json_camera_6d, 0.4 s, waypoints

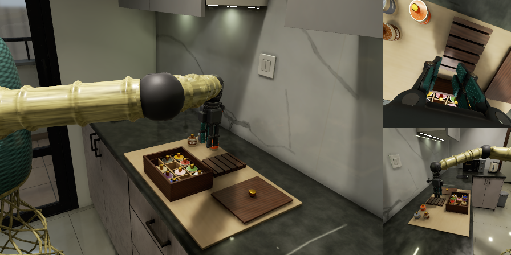R 71 53 1243, -4 92 39, 52 35 -78, 36. Base. Camera 656, 3 -92 -39
{"arm": {"position": [0.071, 0.053, 1.243], "rotation": [0.852, -0.174, 0.493, 0.522, 0.350, -0.778], "gripper": 0.036}, "base": [0.000, 0.000, 0.000]}

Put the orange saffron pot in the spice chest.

{"arm": {"position": [0.104, 0.013, 1.376], "rotation": [0.853, -0.189, 0.487, 0.522, 0.353, -0.777], "gripper": 0.036}, "base": [0.000, 0.000, 0.000]}
